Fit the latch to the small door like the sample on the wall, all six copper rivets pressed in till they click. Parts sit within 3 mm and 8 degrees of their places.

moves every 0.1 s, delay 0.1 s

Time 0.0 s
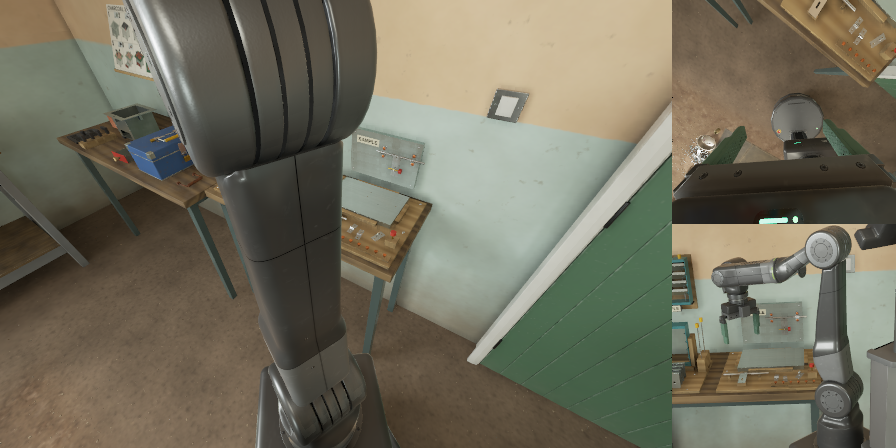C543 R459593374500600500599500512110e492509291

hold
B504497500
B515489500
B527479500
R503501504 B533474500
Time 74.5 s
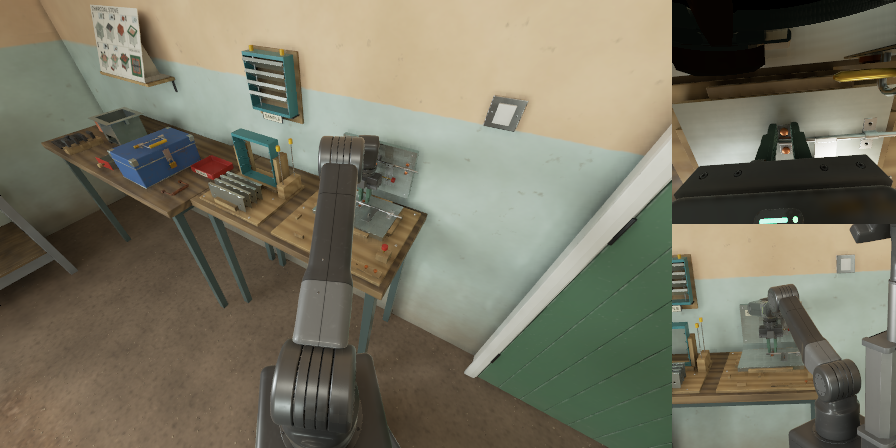C543 R532669468500600500585500447020e507576385

R499498499
R499494499
R499490499500500500481
R500491498
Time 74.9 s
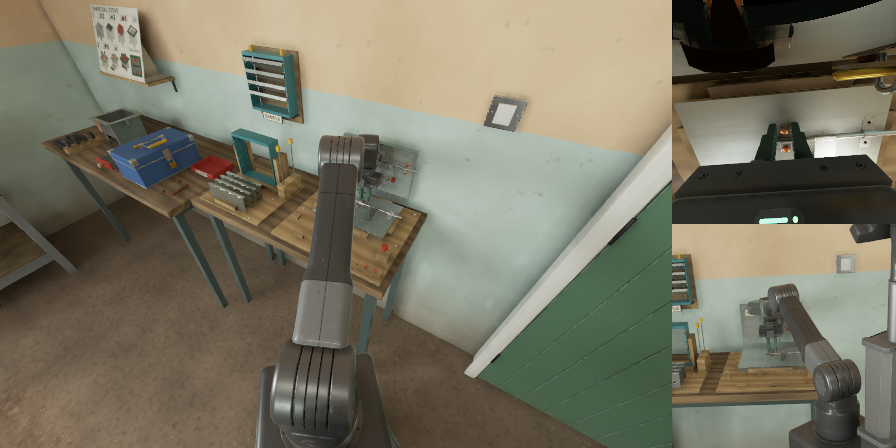C543 R532667468500600500585500447000e506575385

hold
hold
R499500499
R499503499
R499507499
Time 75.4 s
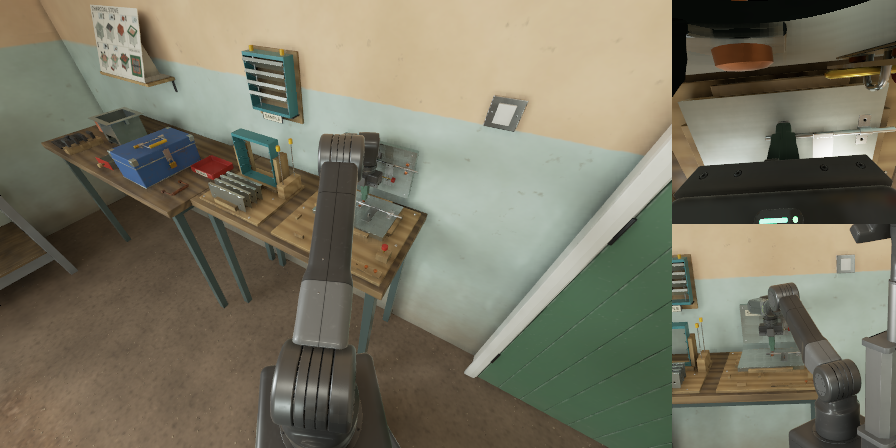C543 R532666467500600500585500447000e506574384

R499510499
R500512499
R500516499
R499519499
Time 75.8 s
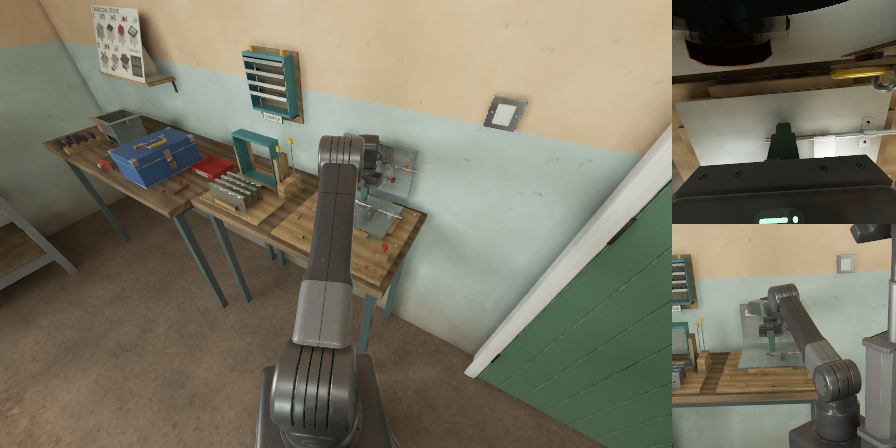C543 R532668468500600500585500447000e507576386

R499519499
hold
hold
R499513499
R499505499
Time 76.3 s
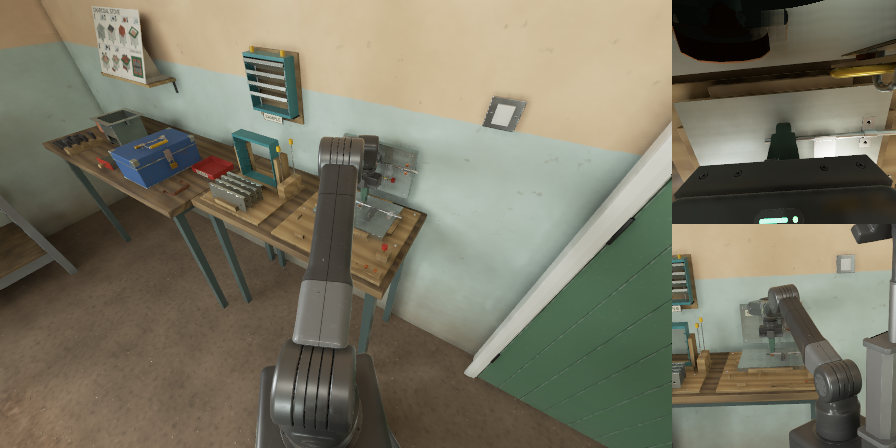C542 R532668469500600500585500447000e507576387

R499492498
R499479494501500500522
R499475481
R498482467
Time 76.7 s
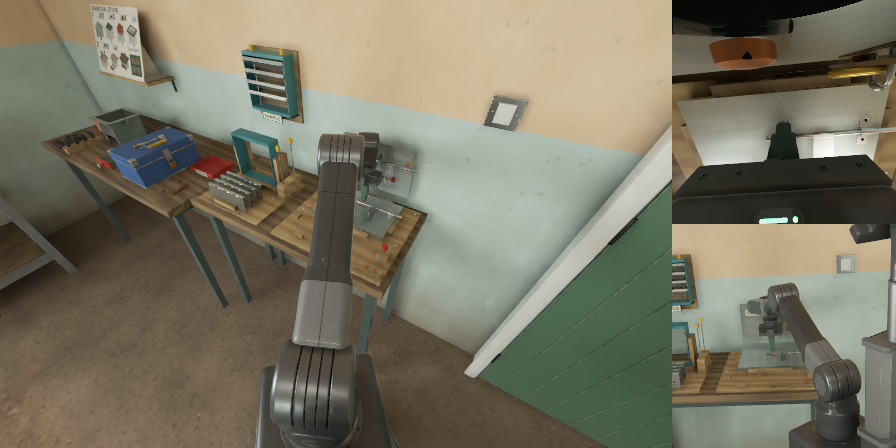C543 R532663466500600500585500447000e506568381

R497493456
R497498449
R497499446
R497499445
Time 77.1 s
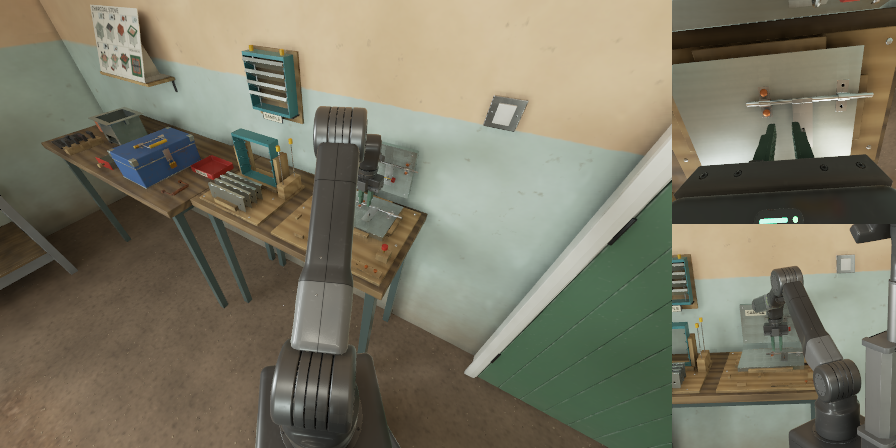C543 R531660447500600501585501447022e506550370

R496499445499500500500
R496499445
R496500446
R497500446
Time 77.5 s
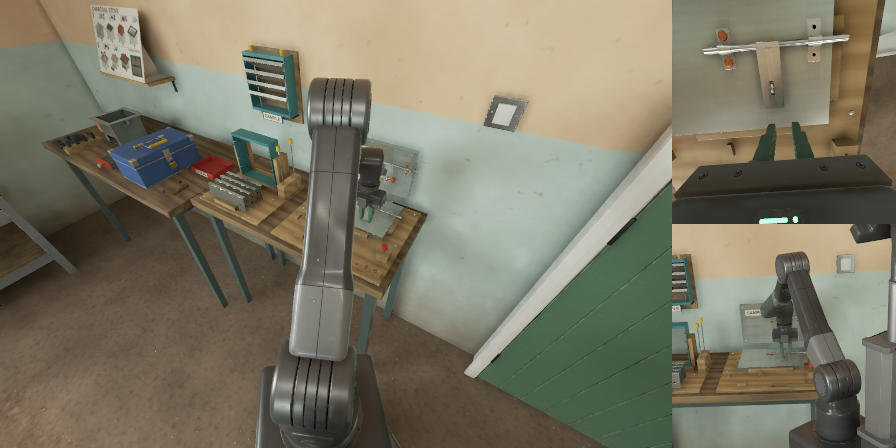C543 R530660427500600501585500447022e505540361

R497499446
R496500446
R496502446
R497504448
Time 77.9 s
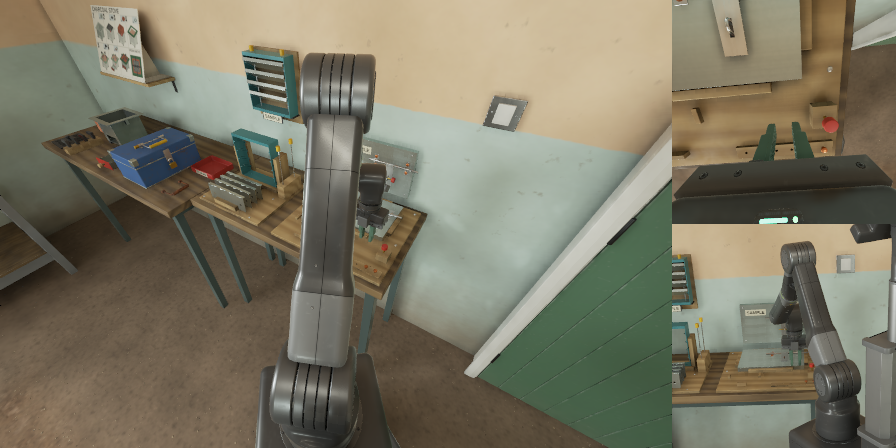C543 R528660404500600501585500447022e504530350

R498505458
R498506469
R499505483
R499503494
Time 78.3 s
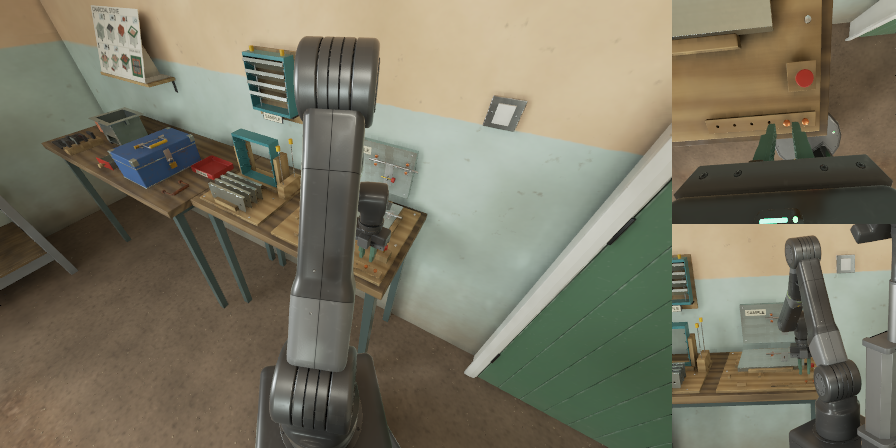C543 R527663385500600500585500447022e504525343

hold
hold
hold
R500499499
hold
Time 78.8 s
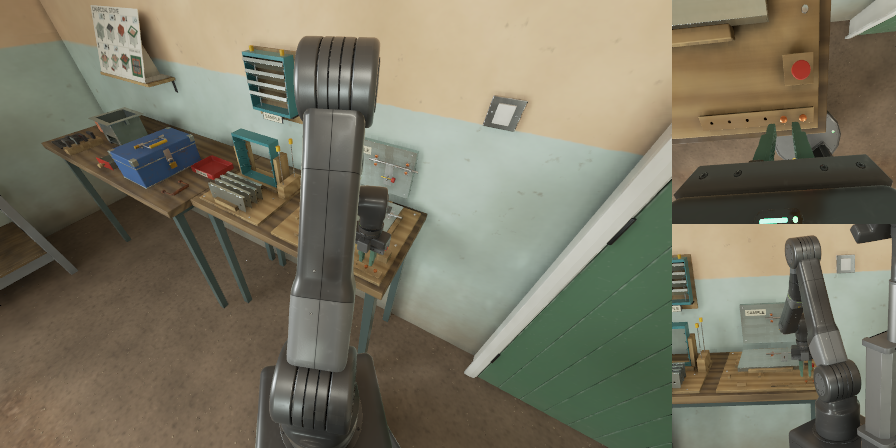C543 R527664385500600500585500447022e504525343

hold
R500502499
R499506499
R499512499
R500516500
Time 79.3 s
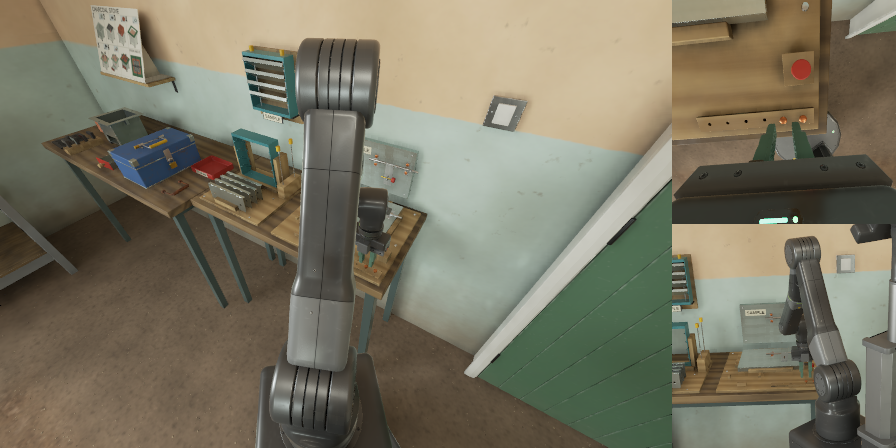C543 R527666385500600500585500447022e504527346

R500514499
R500509499
R499504499
hold
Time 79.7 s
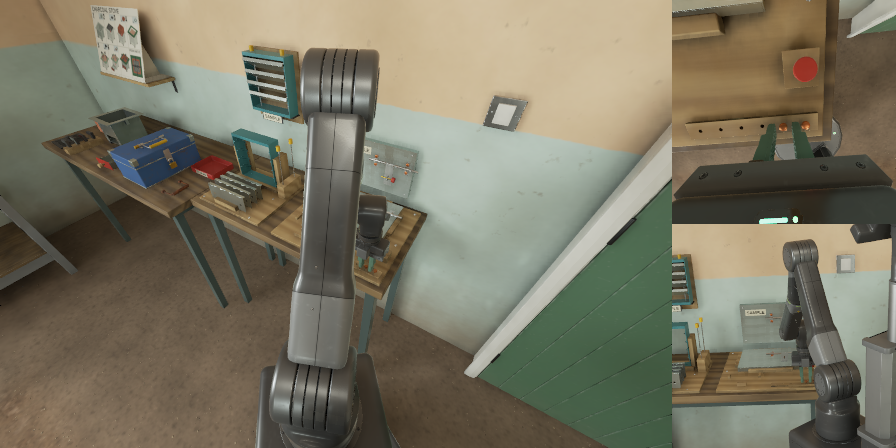C543 R527671385500600500585500447022e505530349

hold
R500499499500500500478
hold
hold
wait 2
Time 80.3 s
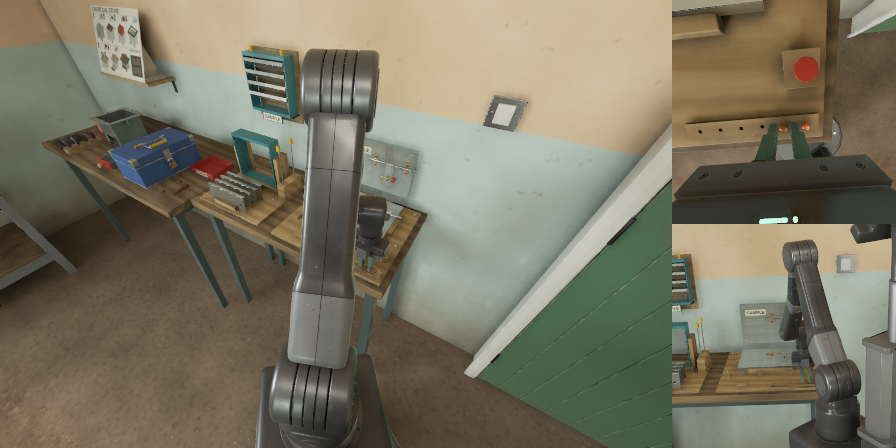C543 R527671385500600500585500447011e505530349

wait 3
R500493499
R500486500
R501475503
R504468508
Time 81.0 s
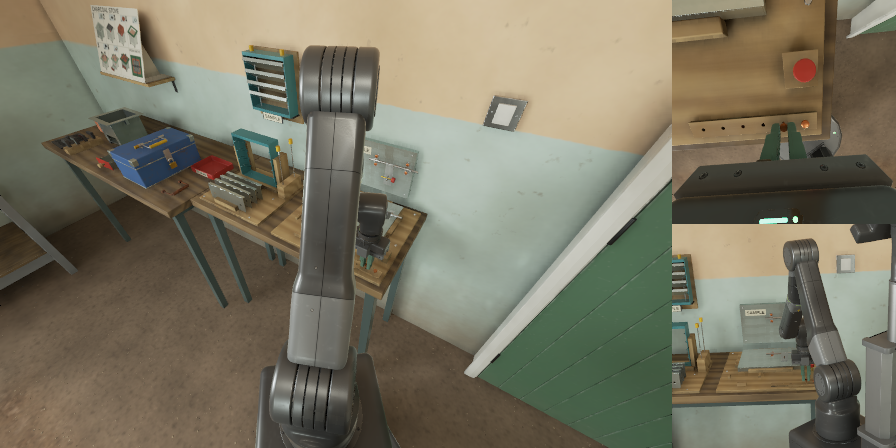C543 R527668385500600500585500447010e505528347

R510472521
R516482535
R519493544
R521498548
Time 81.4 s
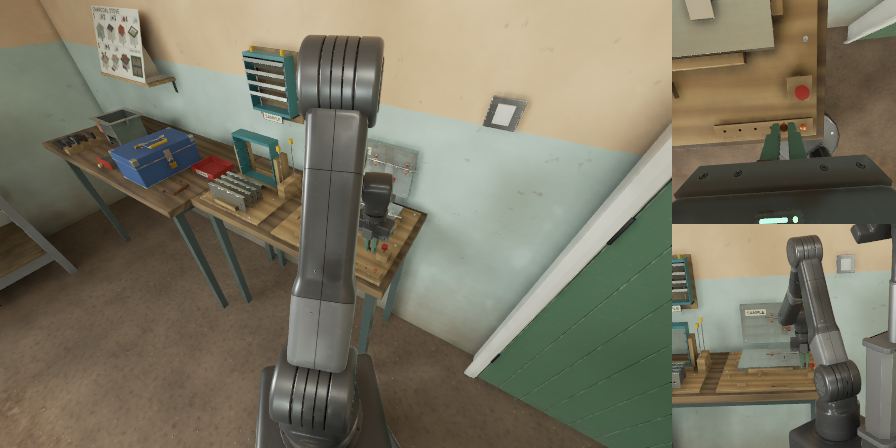C543 R531657394500600500585500447010e506526344

R521500548
R521499548
R521499548
R521500548
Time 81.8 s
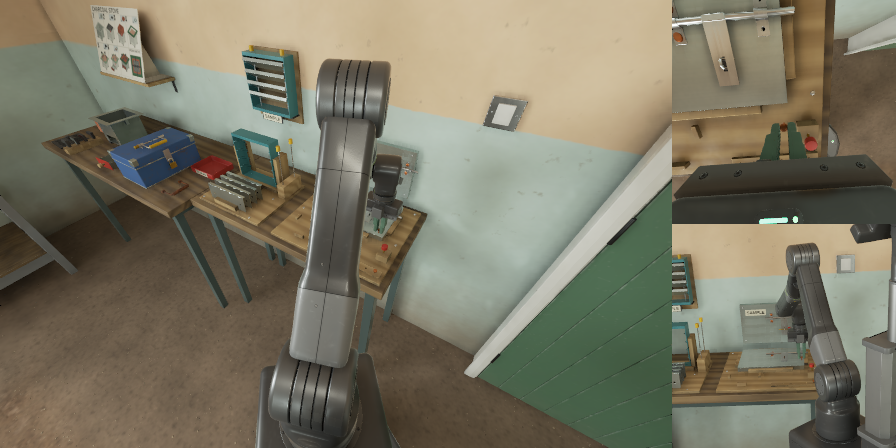C543 R542657417500600499585500447010e512537358

R521503547
R520506545
R517510537
R512512527
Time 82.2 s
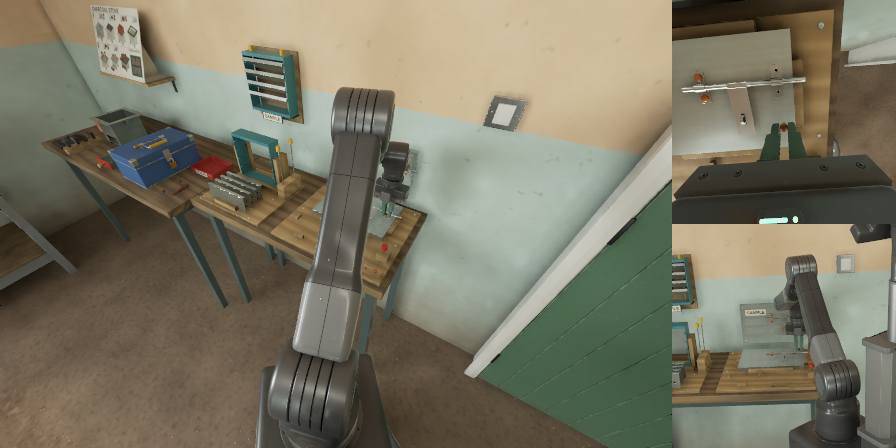C543 R550658435500600499585500447010e516548367

R506509513
R501504504
R499501499
hold
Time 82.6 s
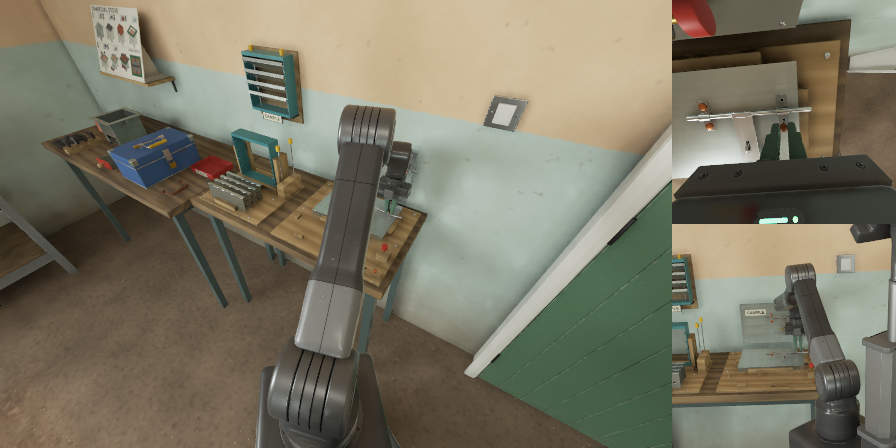C543 R553662443500600500585500447010e518555372

hold
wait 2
R499502499
R499505498
R499506498
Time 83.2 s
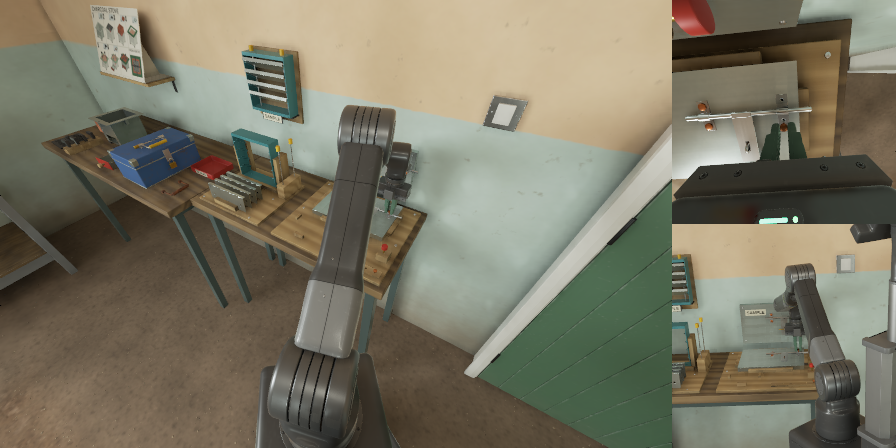C543 R553663443500600500585500447010e518556372

R499505499
R499505499
R499505499
hold
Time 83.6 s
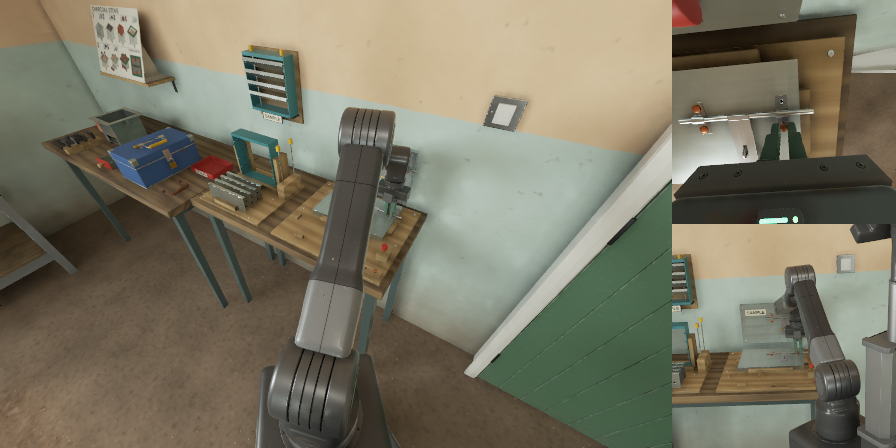C543 R553666443500600500585500447010e518557373

R499501499
hold
hold
R499502499
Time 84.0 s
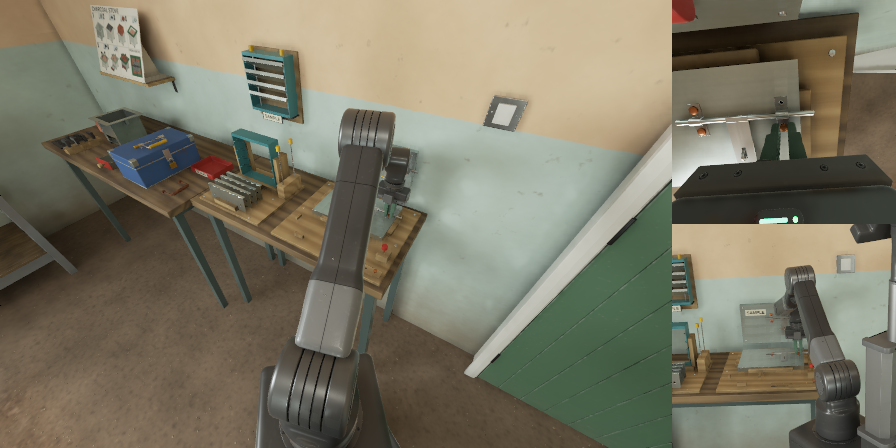C543 R553667443500600500585500447010e518557373

R499504499500500500510
R499503499500500500509
hold
hold
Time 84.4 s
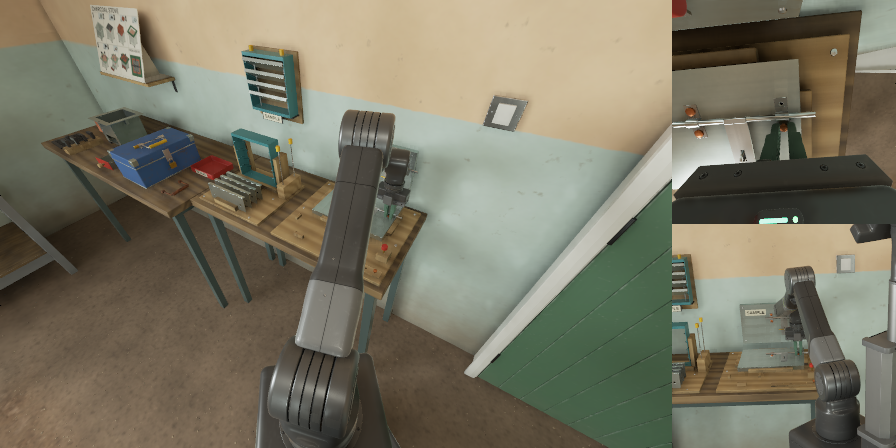C543 R553669443500600500585500447020e518558374

hold
R500494499
R500490499501500500481
R499491499
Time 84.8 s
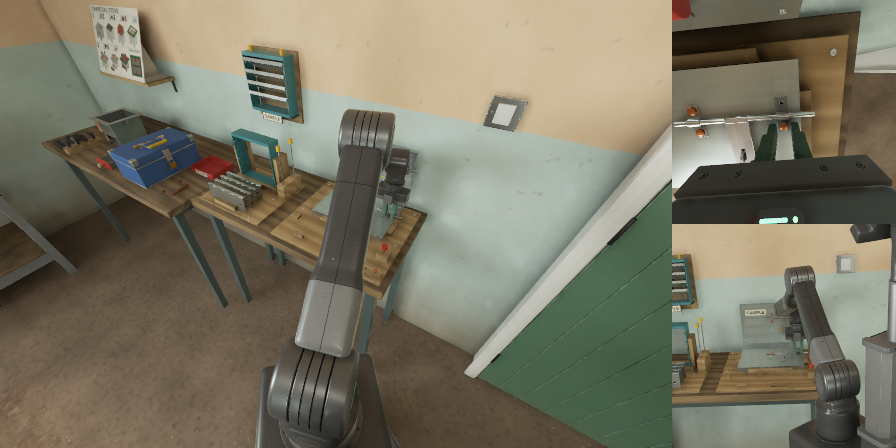C543 R553667443500600500585500447000e518557373

hold
hold
hold
R500503499
R500507499
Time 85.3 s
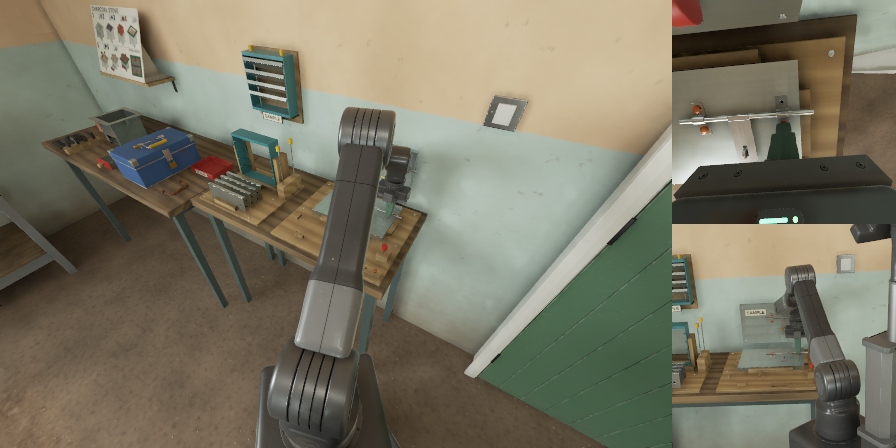C543 R553666443500600500585501447000e518557373

R499510499
R499512499
R499516499
R499518499499500500500
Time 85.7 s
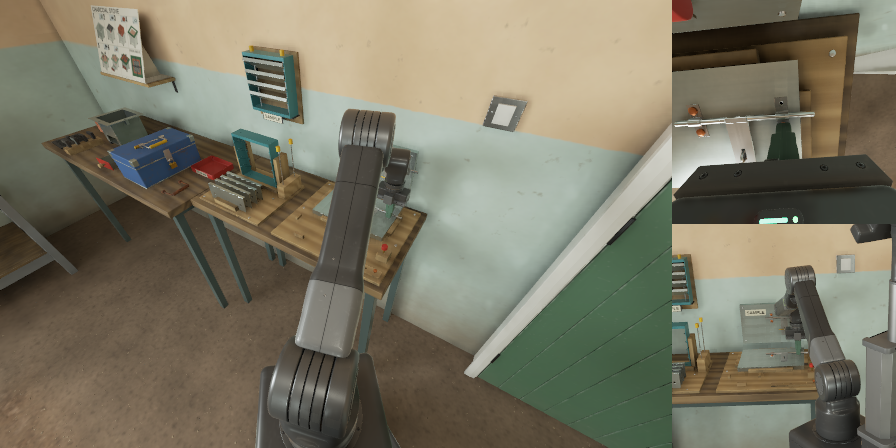C543 R554668443500600501585501447000e519558374

R499519499
hold
hold
R498512499
R498504499
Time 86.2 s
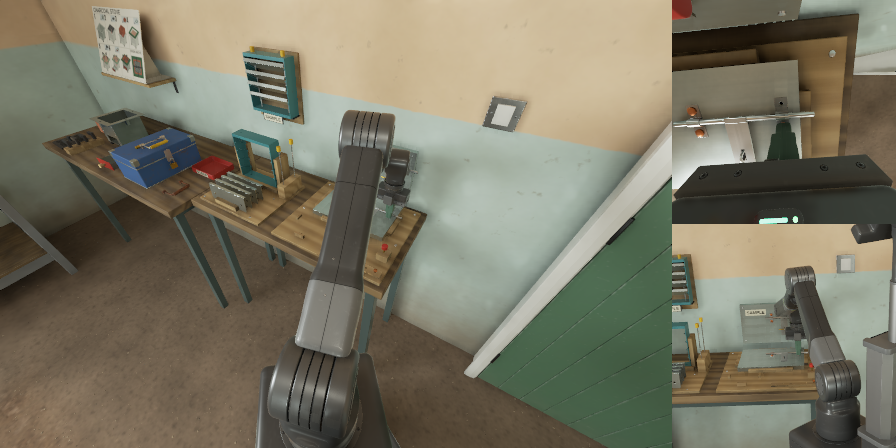C542 R554668444501600501585500447000e519558375

R498489497
R497473493500500500522
R493465480
R489470465
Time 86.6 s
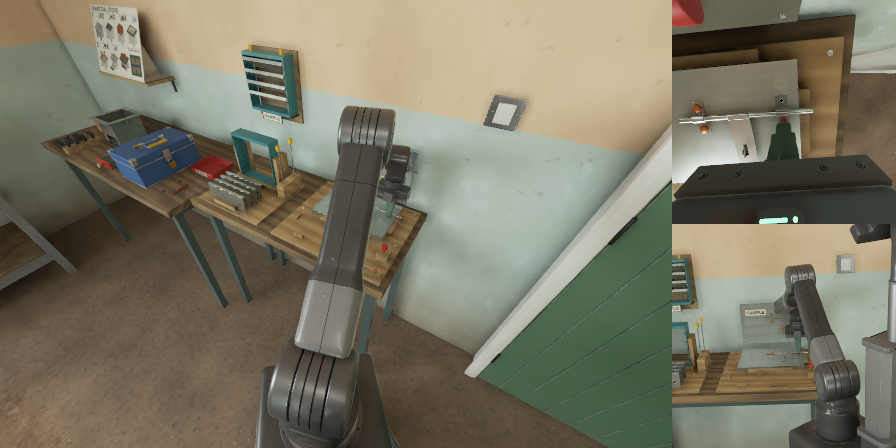C543 R552661441500600500585500447000e517551368

R486483454
R484494449
R483499446
R483499446
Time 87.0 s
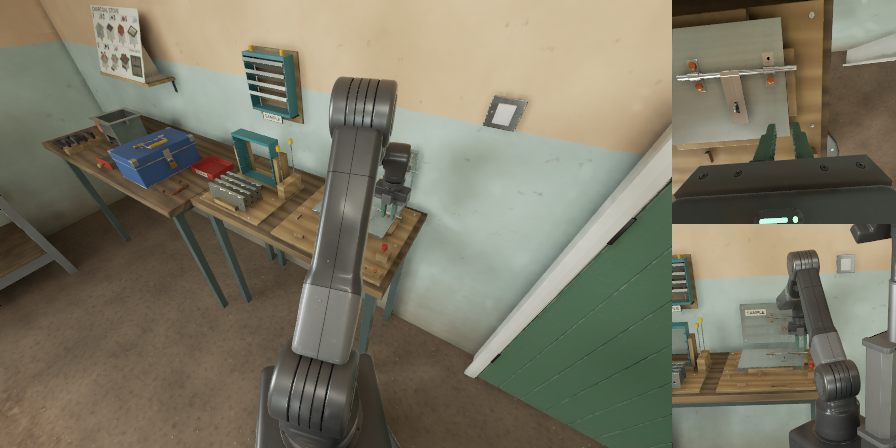C543 R547655424500600501585500447022e514539359

R484499446
R484500446
R484504446
R484508448
